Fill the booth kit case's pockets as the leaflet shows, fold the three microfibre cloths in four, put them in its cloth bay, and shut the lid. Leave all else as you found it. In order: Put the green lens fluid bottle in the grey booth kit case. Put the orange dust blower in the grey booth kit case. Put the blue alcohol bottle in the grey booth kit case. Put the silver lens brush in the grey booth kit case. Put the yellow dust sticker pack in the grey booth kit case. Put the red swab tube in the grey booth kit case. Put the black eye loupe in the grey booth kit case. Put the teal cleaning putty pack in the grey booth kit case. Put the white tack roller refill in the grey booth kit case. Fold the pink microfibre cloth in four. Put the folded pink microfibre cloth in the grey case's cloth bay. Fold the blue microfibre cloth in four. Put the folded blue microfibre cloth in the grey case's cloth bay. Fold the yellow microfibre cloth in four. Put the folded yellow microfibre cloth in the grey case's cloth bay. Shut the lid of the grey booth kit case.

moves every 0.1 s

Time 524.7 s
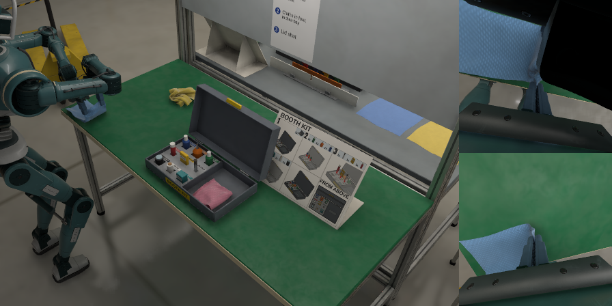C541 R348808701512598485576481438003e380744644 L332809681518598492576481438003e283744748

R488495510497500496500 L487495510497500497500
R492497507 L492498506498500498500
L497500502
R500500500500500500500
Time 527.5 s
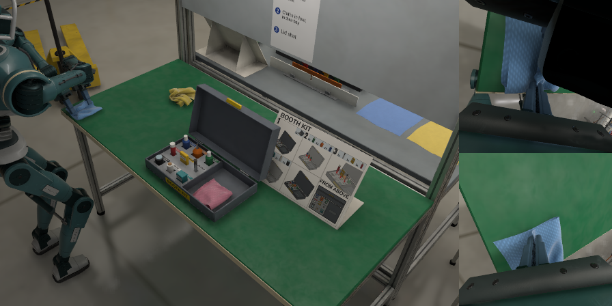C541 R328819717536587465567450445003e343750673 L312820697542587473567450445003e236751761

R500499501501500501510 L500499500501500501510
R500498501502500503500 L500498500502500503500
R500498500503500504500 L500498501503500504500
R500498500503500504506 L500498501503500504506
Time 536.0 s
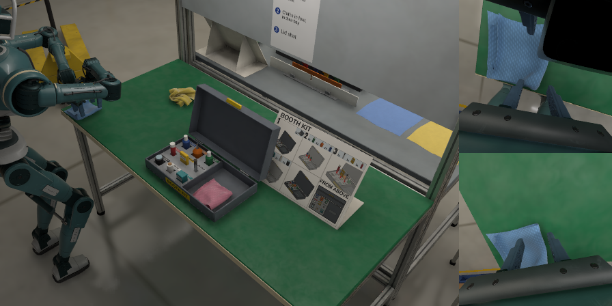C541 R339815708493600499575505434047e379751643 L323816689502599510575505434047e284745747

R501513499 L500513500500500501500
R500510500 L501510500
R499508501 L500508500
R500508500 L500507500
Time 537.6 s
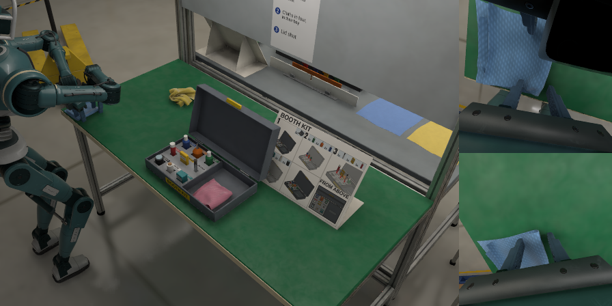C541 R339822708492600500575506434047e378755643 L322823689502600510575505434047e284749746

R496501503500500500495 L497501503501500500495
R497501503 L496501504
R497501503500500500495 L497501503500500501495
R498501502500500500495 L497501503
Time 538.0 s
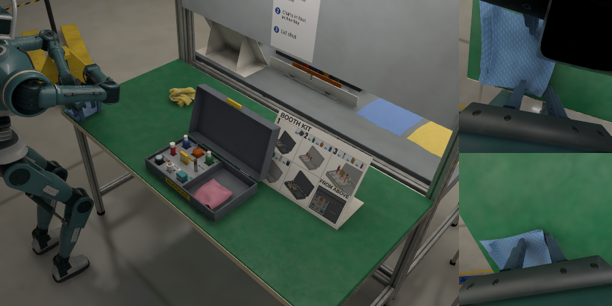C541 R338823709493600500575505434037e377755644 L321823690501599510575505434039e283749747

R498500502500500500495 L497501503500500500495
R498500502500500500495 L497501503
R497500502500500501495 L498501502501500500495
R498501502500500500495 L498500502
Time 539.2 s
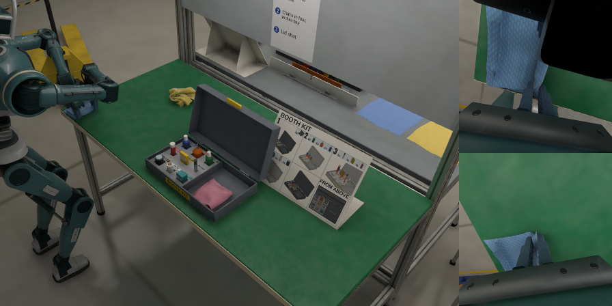C541 R335823711493600500575506434011e375755647 L319823692501599510575506434011e280748749

R498501502500500500497 L498501502500500500497
R498501502 L497501503
R497501502500500500497 L497501502500500500497
hold
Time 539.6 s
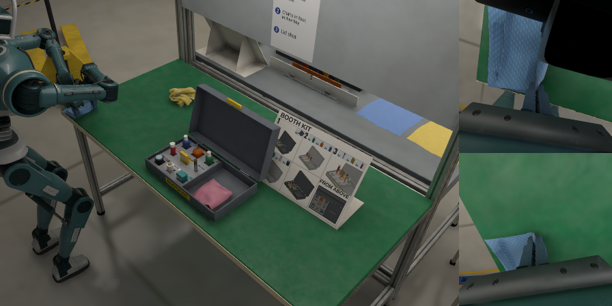C541 R334823712493600500575506434003e375755647 L318823693502599510575505434004e279748750

hold
hold
L499501500500500501497
R500501500500500501505
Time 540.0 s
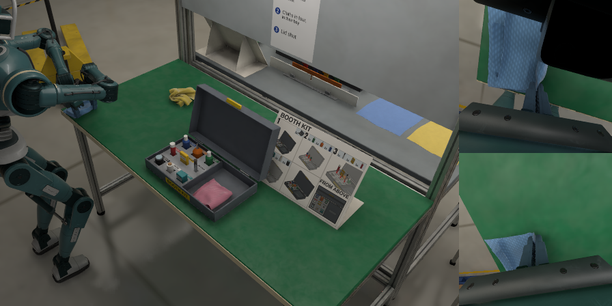C541 R334823712493600500575506434003e374755648 L318823693501599510575506434003e279748750

L499501500500500500500
L500501500500500500505
hold
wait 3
R499500501 L499500501
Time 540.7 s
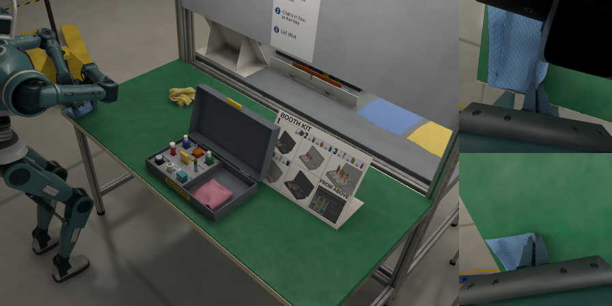C541 R334823712492600500575506434003e375755647 L318823693501599510575506434004e279748750

R499498501500500499500 L499498501500500499500
R498494502 L498495502
R498491502499500498500 L498492502500501498500
R498489503 L497489502500501497500
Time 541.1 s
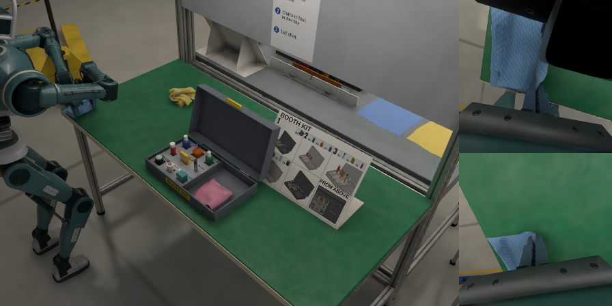C541 R333821713493600500575505434003e374754649 L317821694503599511575505434004e278747751

R498487504499500498500 L497488503501500497500
R498485504499501498500 L497487504501500497500
R498484504 L497485504500501498500
R498483504500500499500 L497483504500501498500
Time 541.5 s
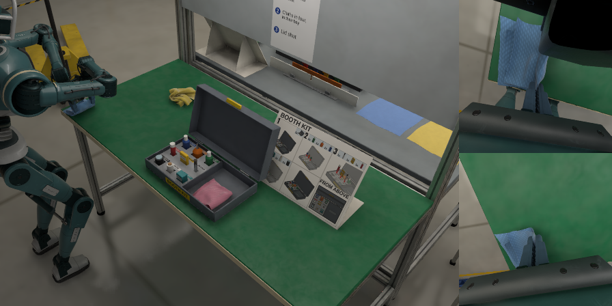C541 R333815714496600499575502433003e373751651 L316815695507599511575502434004e275743753

R498481504499500499500 L497481504
R498479505499501499500 L498479504
R498478505 L497478505499501500500
R498478504 L497478505
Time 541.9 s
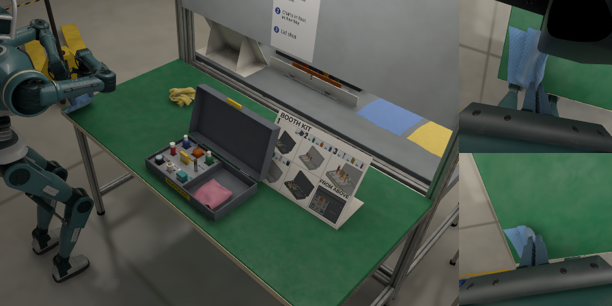C541 R332806716497600498574501433003e372747653 L315807697509599511574501433004e272738756

R498478504500501499500 L497478505
R500478504 L500477504500501500500
R503477504 L502477504e496483503
R507475503499501500500e500493501 L505476503500502499500e497482501
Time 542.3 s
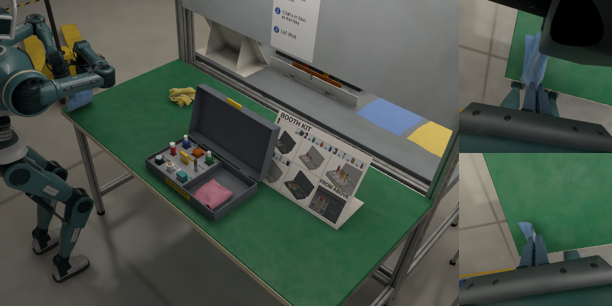C541 R332797718498600498573500432003e372741655 L314797699509599510573500432004e270732757

R510474502499503500500e503485499 L509474503500503499500
R514474501500503500500e505484497 L512473502500503500500
R517472501500503500500e506483495 L515472502500503501500
R518473500500503500500 L515473502500503500500
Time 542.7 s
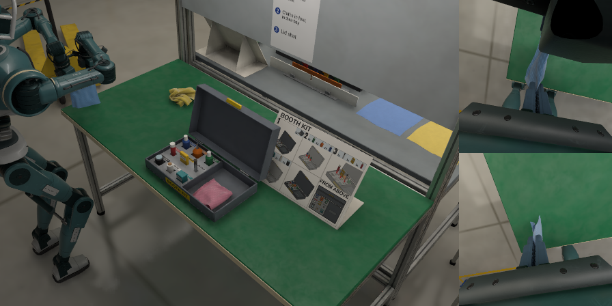C541 R337785718497600497571500429003e374736654 L319786700510599510570500429004e270725757

R518474500500503500500 L515474502500503500500
R517475499500503500500 L515475501500503500500
R518477499500503500500 L516477500
R518478499 L516478500500502500500
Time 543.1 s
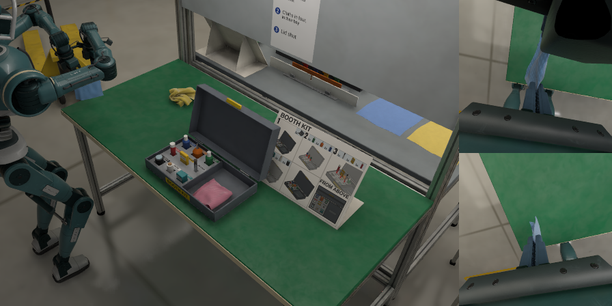C541 R344775718497600498567500426003e376730651 L325775701510599509568500426004e273720755

R517479499500502499500 L516478500500502500500
R516480498500502499500 L515480499500502500500
R514483498500502500500 L512483499500502500500
R510488499 L509488499
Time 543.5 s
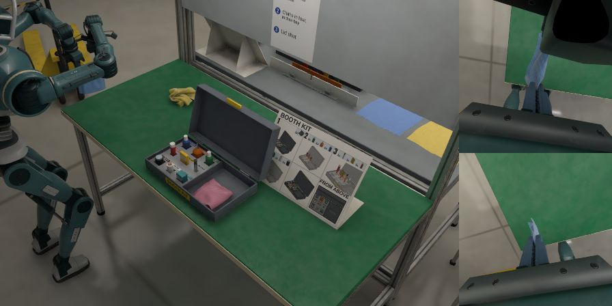C541 R350767717498600498566500425003e377726649 L331768701510599509566500425004e276716752

R506493500500501500500 L505493500
L502497500
hold
L500500500500501500500
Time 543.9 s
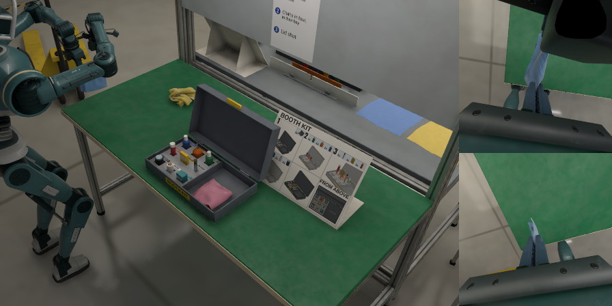C541 R352764717497600498565500424003e378725649 L333765701510599509565500424004e276715752

hold
hold
hold
hold
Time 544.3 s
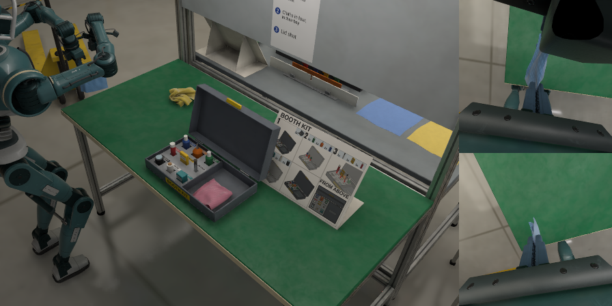C541 R352764717497600498565500424003e378725649 L333765701511599509564500424004e276715752

hold
hold
hold
hold
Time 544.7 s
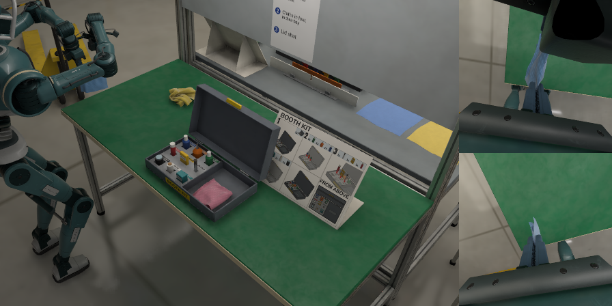C541 R352765717497600498565500424003e378725649 L333765701511599509564500424004e276715752

hold
B500499500
B500498500
R501500500 B500496500
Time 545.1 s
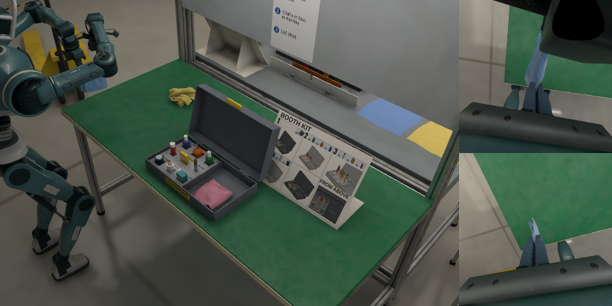C541 R352765717497600498565500424003e378725649 L333765701511599509564500424004e277715752

B500494500
B500492501
B500490501
B500488501
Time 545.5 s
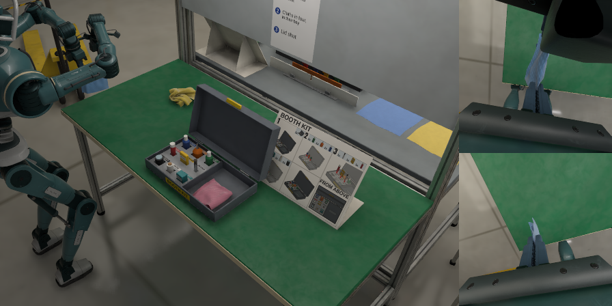C541 R354765715497600498565500424003e380725647 L335765699511599509565500424004e278715749

B500487500
B500485501
B500483501
B500481501
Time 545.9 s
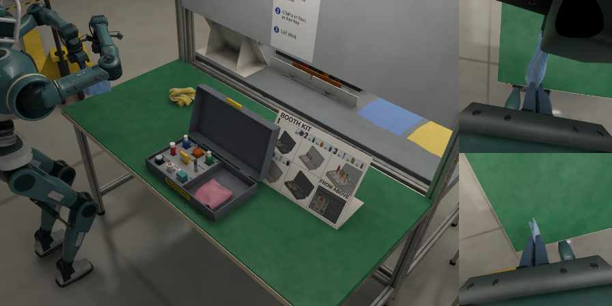C541 R358765711497600498565500424003e384725642 L339765694511599509565500424004e282715745

B500480501
B500478501
B500476501
B499475501
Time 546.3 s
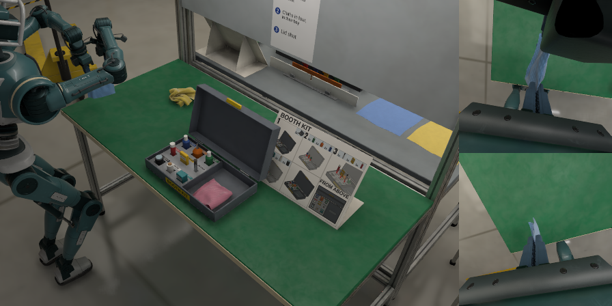C541 R364765704497600498565500424003e390725636 L345765688511599509565500424004e288715738

B499474502
B500472502
B500470502
R501500500 B500469501
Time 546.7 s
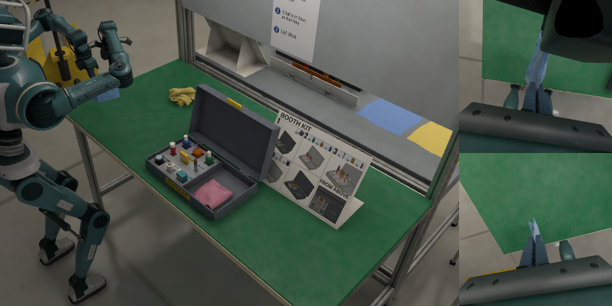C541 R372765696497600498566500425003e398725628 L353765679511599509565500424004e296715730

B500468502
B500467502
B500465502
B500464502
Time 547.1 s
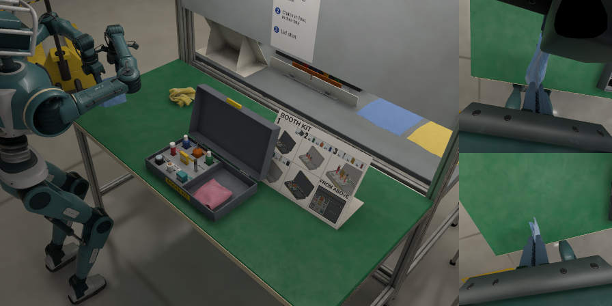C541 R381764686497600498566500425003e408725618 L362765670510599509566500425004e305715720

B500463502
B500463502
B500462502
B499461502
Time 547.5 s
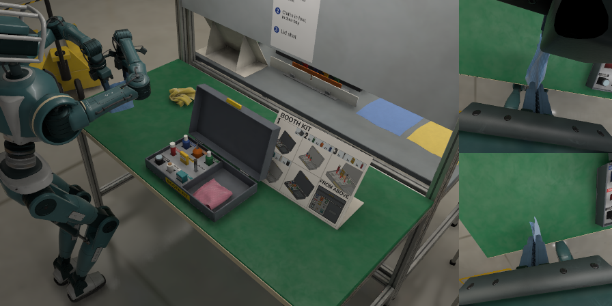C541 R391764676497600498566500425003e418725608 L372765659510599509566500425004e315715708

B499460502
B500460502
B500459502
B500458502
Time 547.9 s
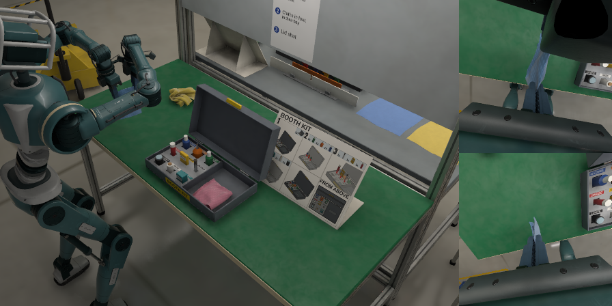C541 R402764664497600498567500426003e430725596 L384765647510599509567500425004e326715696

B500458503
B500458503
B500458502
B500457502
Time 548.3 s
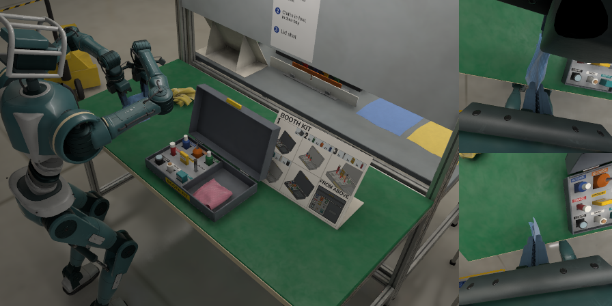C541 R414764652497600498567500426003e442725584 L396765635510599509567500426004e337715684

B500457502
B500457503
B499458503
B499458502
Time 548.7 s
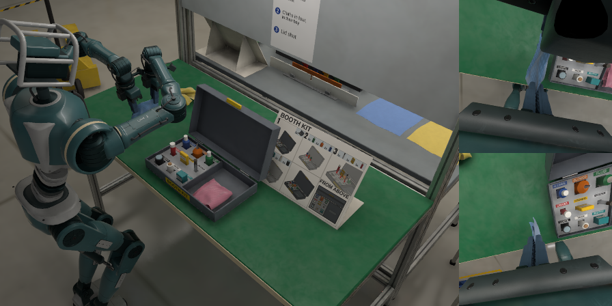C541 R425764641497600498568500427003e455725573 L406765624510599509568500426004e349715671

B500458502
B500458502
B500459502
B500460502
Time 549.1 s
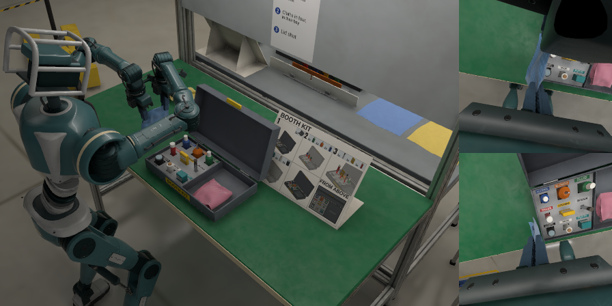C541 R438765628497600498568500427003e467725561 L420765610510599510568500427004e361715658

B500460503
B500460503
B500461502
B500463502
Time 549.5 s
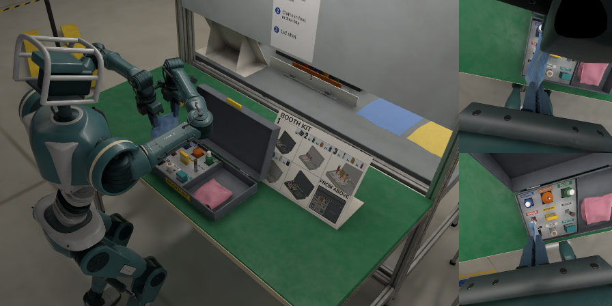C541 R450764617497600498569500428003e479725550 L431765599510599510569500427004e372715647

B499464502
B499464502
B500465502
B500466502
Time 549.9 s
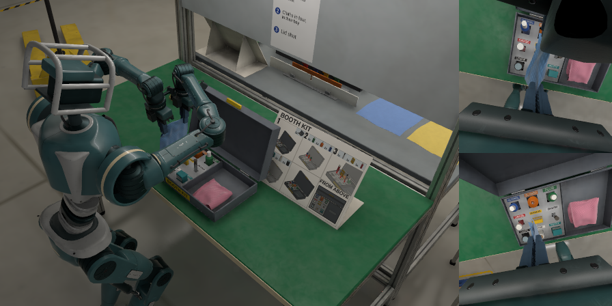C541 R458764608498600498569500428003e489725540 L440765590510599510569500428004e382715636

B500468502
B500469501
B500470501
B500471501
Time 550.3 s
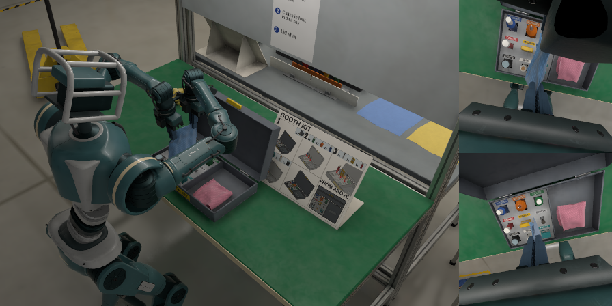C541 R469764598497600497570500428003e499725531 L451765580510599510569500428004e391715627

B500473502
B500475502
B500476502
B500478501
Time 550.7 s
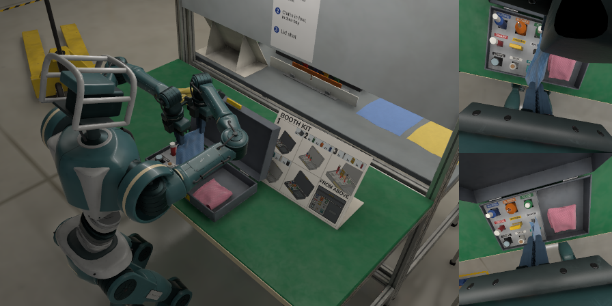C541 R476764591497600497570500429003e507725525 L458765573510599510570500428004e398715620

B500479501
B500481501
B500483501
B499485501
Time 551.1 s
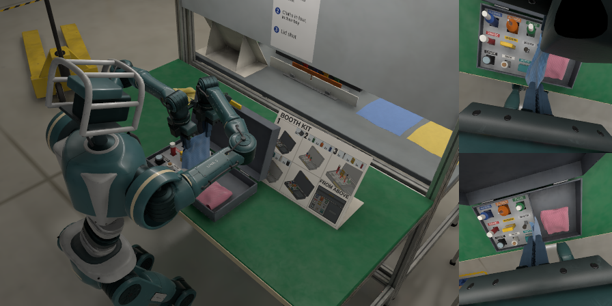C541 R482764585497600498570500429003e512725519 L464765568510599510570500429004e404715614

B499486501
B500488500
B500490500
B500492500
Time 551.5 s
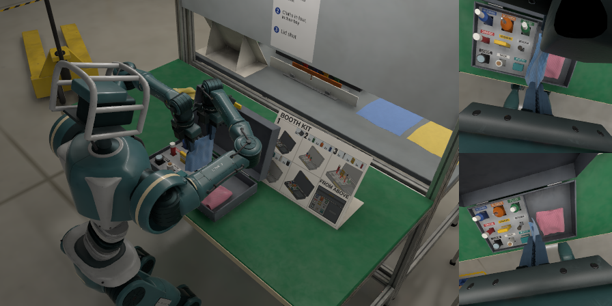C541 R485764582497600498570500429003e516725516 L467765564510599510570500429004e407715611

B500494501
B500495500
hold
hold
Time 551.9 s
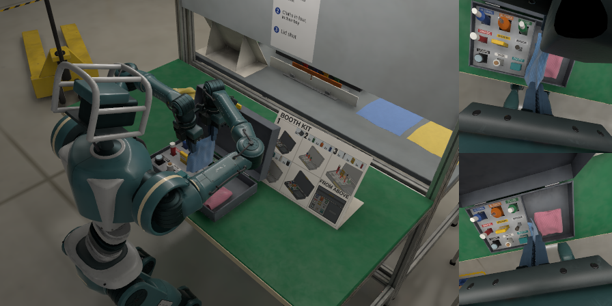C541 R487764581497600497570500429003e518725514 L469765563510599510570500429004e409715609

hold
hold
hold
hold
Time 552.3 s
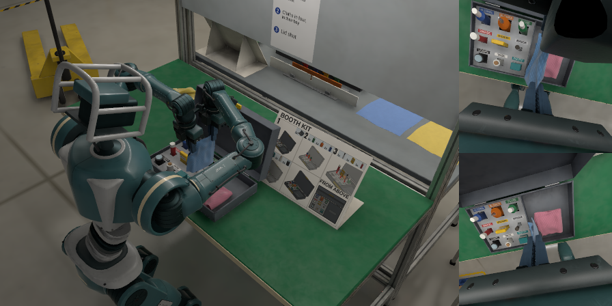C541 R487764581498600497570500429003e517725514 L469765563510599510570500429004e409715609

hold
hold
R500500500 L500500500
hold
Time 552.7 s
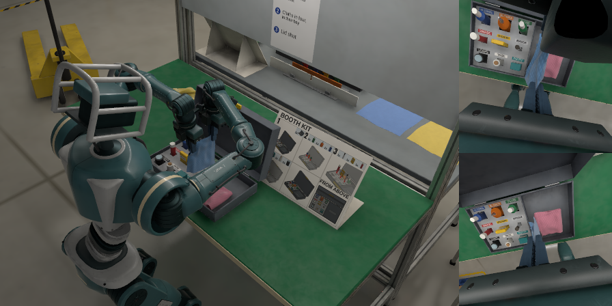C541 R487764581498600497570500429003e518725514 L469765563510599510570500429004e409715609

hold
hold
hold
hold
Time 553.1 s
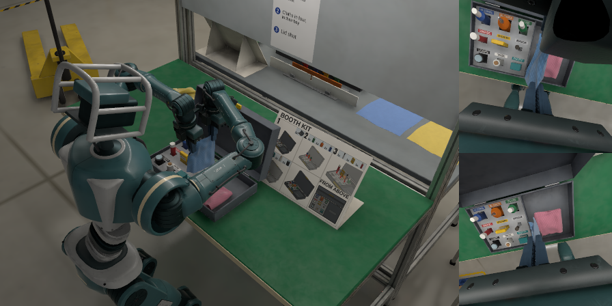C541 R487764581498600497570500429003e518725514 L469765563510599510570500429004e409715609

hold
hold
hold
hold
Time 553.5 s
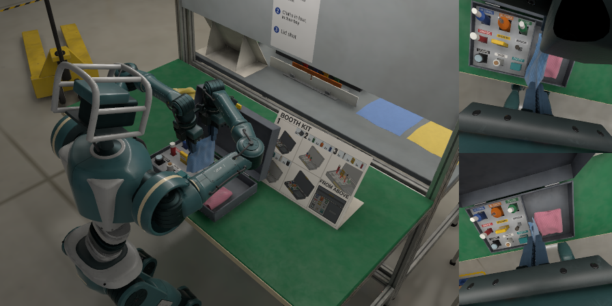C541 R487764581498600497570500429003e518725514 L469765563510599510570500429004e409715609

hold
hold
R500502500 L500502500
R500505500 L500505500
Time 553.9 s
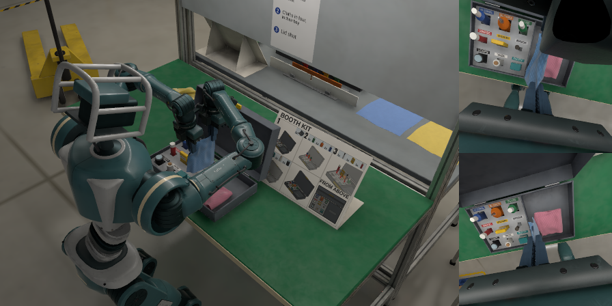C541 R487765581498600498570500429003e518725514 L469766563510599510570500429004e409715609

R501511500 L501510500
R501515500501500499500 L501515500
R501519499 L501519499501500499500
R501521499 L501521499
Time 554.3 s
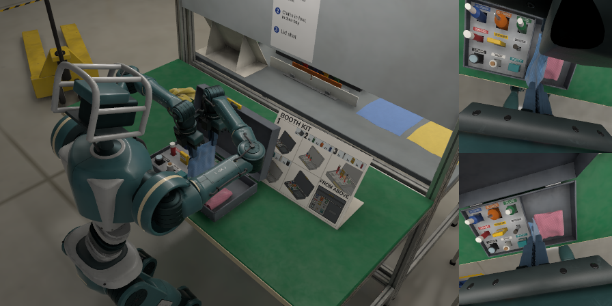C541 R487772580498600498570500429003e518728514 L469772563511599511570500429004e409718610

R501522499501500499500 L501522500
R501521500 L501522500
R500520500 L500520501
R500520501 L500519501
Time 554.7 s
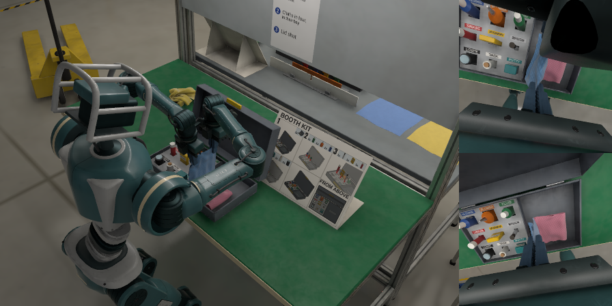C541 R488780580499600499570500429003e519732513 L470781563511599511570500429004e410723610

R499519501 L499519501
R499518501 L499518501
R499517501 L499517501
R500517500501501500500 L500517500501500500500
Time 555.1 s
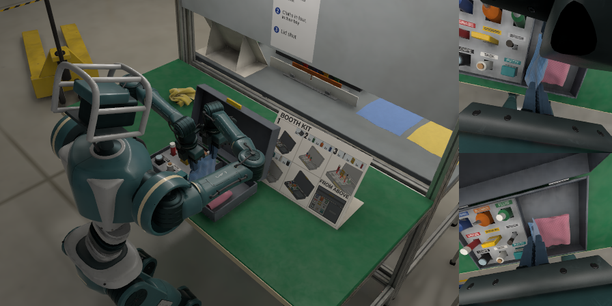C541 R487788581499600499570500429003e519736513 L469789563511599511570500429004e410727610

R502516498 L502516498
R504515496501500501500 L504515496501500501500
R505513494501500502500 L505513494502500501500
R506513493502500502500 L507513493502500502500
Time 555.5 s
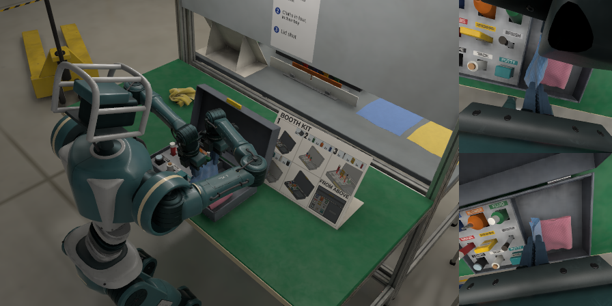C541 R489794579497600501570503429003e521740510 L471795561509599513570503429004e413730609

R508512492502500502500 L508512492502500502500
R508512491502500502500 L508511491502500502500
R509511491502500502500 L508511491502500502500
R509511491503500502500 L508511491502500502500
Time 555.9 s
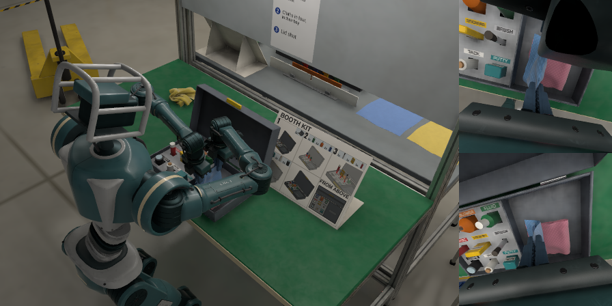C541 R492798576495600504570506429003e524743505 L474799558506599515570507429004e420733605

R509511490503500502500 L509511491502500502500
R509511490502500502500 L509511490503500502500
R510511489502500502500 L509512489503500502500
R510512489503500503500 L510512489503500502500
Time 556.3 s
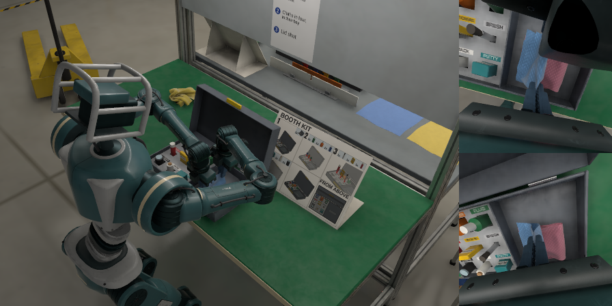C541 R496804571491599508570512429003e528746498 L478805553503598520570512430004e427735599

R510512489503500503500 L511512489502500502500
R510512490503500503500 L510512489503501503500
R510512490503500503500 L510512490503501503500
R510512489503500502500 L510512490503500502500
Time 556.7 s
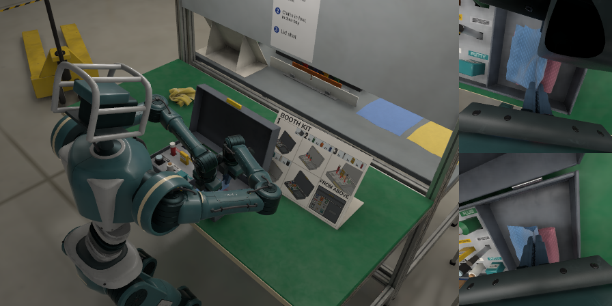C541 R500809567487598512569518430003e530749490 L483810549499597523569518430004e434738592

R509512490503500502500 L509512490502500502500
R508512491502500503500 L508511491502500502500
R507511492502500503500 L507510492502500502500
R507509493502501502500 L506508493502500502500
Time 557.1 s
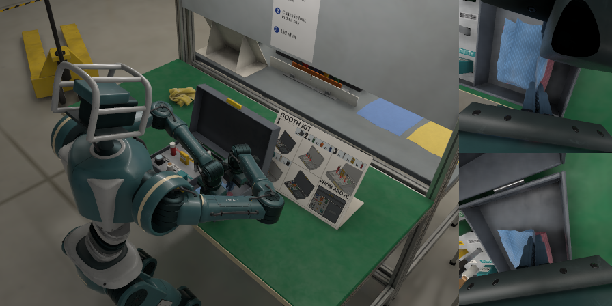C541 R504813563484598515568522430003e532752483 L486814546496596526568522430004e439741585

R504506495 L504506495502500501500
R503503498501500501500 L503504497
R501501499
hold
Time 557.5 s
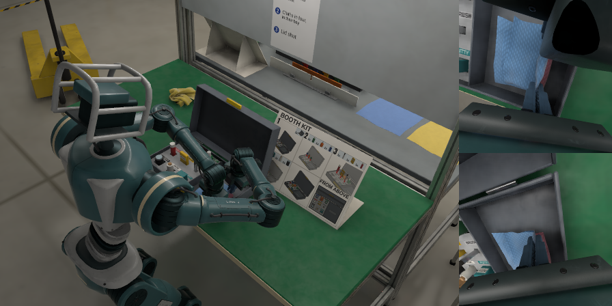C541 R505815562482597516568524431003e532753480 L487816544495596528568524431004e440742582

hold
hold
R500500501500500500510 L499500501500500501510
R499500502500500500509 L499500501500500501509
L499499501
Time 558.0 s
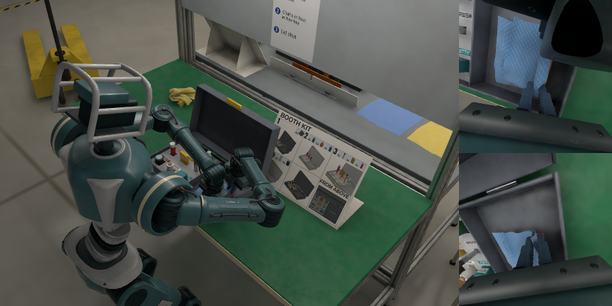C541 R505815562482597516568524431012e532753481 L487816545494596528568524431013e440742582

R498499501500500500506 L498499502500500500506
R498499501
hold
R502500499499500499500 L502500498499500499500
